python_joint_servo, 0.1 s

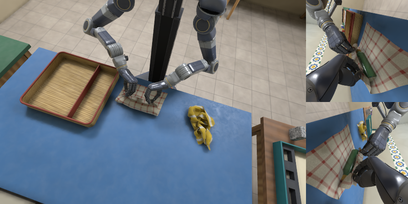R joints 73 44 -107 120 38 -46 -48, 436 -75 76, 66 -1 -76, 7 100 4, 0, tips 16 43 123, 21 59 125, 4 53 126, -12 51 122, -27 53 110. L joints 78 26 -100 119 41 -58 -70, 439 66 77, 66 -2 -75, -2 100 -4, 0, tips 16 -43 122, 21 -59 124, 4 -56 126, -12 -53 122, -28 -56 109. Torso joints 540. Base. Camera 814 121 817, -45 -5 -89, -29 95 9
right.servo_j([1.267, 0.774, -1.872, 2.096, 0.666, -0.799, -0.838])
right.gripper.move(0.000)
right.move_thumb(0.016, 0.043, 0.123)
right.move_index(0.021, 0.059, 0.125)
right.move_middle(0.004, 0.053, 0.126)
right.move_ring(-0.012, 0.051, 0.122)
right.move_little(-0.027, 0.053, 0.110)
left.servo_j([1.354, 0.452, -1.747, 2.074, 0.718, -1.015, -1.214])
left.gripper.move(0.000)
left.move_thumb(0.016, -0.043, 0.122)
left.move_index(0.021, -0.059, 0.124)
left.move_middle(0.004, -0.056, 0.126)
left.move_ring(-0.012, -0.053, 0.122)
left.move_little(-0.028, -0.056, 0.109)
torso.move(0.540)
base.move(0.000, 0.000, 0.000)

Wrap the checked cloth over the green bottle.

right.servo_j([1.400, 0.732, -2.044, 2.097, 0.545, -0.694, -0.865])
right.move_thumb(0.017, 0.054, 0.119)
right.move_index(0.021, 0.055, 0.123)
right.move_middle(0.005, 0.046, 0.123)
left.servo_j([1.560, 0.487, -2.008, 2.076, 0.678, -0.860, -1.244])
left.move_thumb(0.016, -0.050, 0.120)
left.move_index(0.020, -0.057, 0.123)
left.move_middle(0.004, -0.052, 0.124)
left.move_little(-0.028, -0.055, 0.109)
